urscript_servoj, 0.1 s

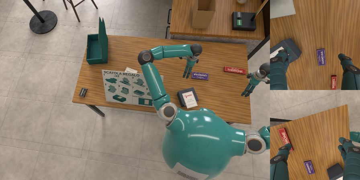R joints 137 72 -112 111 -65 74 56, 449 -205 177, -1 -2 -100, -100 -1 1, 126, tips 0 -74 146, 12 72 147, -12 72 147. L joints 121 73 -90 113 -71 83 64, 447 189 183, 0 -1 -100, 100 2 0, 126, tips 0 73 146, 12 -72 147, -12 -72 147. Torso joints 437. Base. Camera -188 238 1364, 28 20 -94, 37 -93 -8
servoj([2.3897, 1.2562, -1.9526, 1.9434, -1.1349, 1.2887, 0.9761]) # right
rq_move(0) # right
set_thumb([0.000, -0.074, 0.146]) # right
set_index([0.012, 0.072, 0.147]) # right
set_middle([-0.012, 0.072, 0.147]) # right
servoj([2.1197, 1.2771, -1.5640, 1.9646, -1.2425, 1.4447, 1.1150]) # left
rq_move(0) # left
set_thumb([0.000, 0.073, 0.146]) # left
set_index([0.012, -0.072, 0.147]) # left
set_middle([-0.012, -0.072, 0.147]) # left
set_torso([0.437])
set_base([0.000, 0.000, 0.0000])

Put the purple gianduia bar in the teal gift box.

servoj([2.3216, 1.1549, -1.9271, 1.7691, -1.1269, 1.2919, 0.8733]) # right
rq_move(40) # right
set_thumb([0.000, -0.062, 0.146]) # right
set_index([0.012, 0.060, 0.147]) # right
set_middle([-0.012, 0.060, 0.147]) # right
servoj([2.1071, 1.1576, -1.5673, 1.8913, -1.2622, 1.4211, 1.2130]) # left
rq_move(41) # left
set_thumb([0.000, 0.061, 0.146]) # left
set_index([0.012, -0.060, 0.147]) # left
set_middle([-0.012, -0.060, 0.147]) # left
set_base([0.000, 0.000, 0.0001])
